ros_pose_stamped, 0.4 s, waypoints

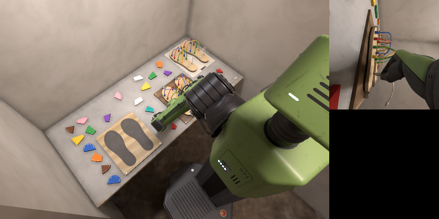R -102 -439 67, -84 24 -49, -40 -89 24, 0, tips 13 41 124, 16 52 126, 6 44 67, -10 42 60. Base. Camera 331 4 1105, -28 -41 -87, -84 55 1
pose: {position: {x: -0.1017, y: -0.4385, z: 0.0673}, orientation: {x: -0.829, y: 0.237, z: 0.507, w: 0.002}}
gripper: {position: 0.0000}
thumb: {thumb_x: 0.0134, thumb_y: 0.0415, thumb_z: 0.1245}
index: {index_x: 0.0165, index_y: 0.0520, index_z: 0.1257}
middle: {middle_x: 0.0062, middle_y: 0.0443, middle_z: 0.0672}
ring: {ring_x: -0.0101, ring_y: 0.0416, ring_z: 0.0598}
base: {forward: 0.0000, left: 0.0000, turn_left: 0.000}

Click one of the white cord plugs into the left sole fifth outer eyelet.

pose: {position: {x: -0.1017, y: -0.4382, z: 0.0594}, orientation: {x: -0.829, y: 0.232, z: 0.508, w: 0.010}}
gripper: {position: 0.0001}
thumb: {thumb_x: 0.0155, thumb_y: 0.0476, thumb_z: 0.1227}
index: {index_x: 0.0176, index_y: 0.0433, index_z: 0.1226}
middle: {middle_x: 0.0063, middle_y: 0.0445, middle_z: 0.0670}
ring: {ring_x: -0.0101, ring_y: 0.0415, ring_z: 0.0599}
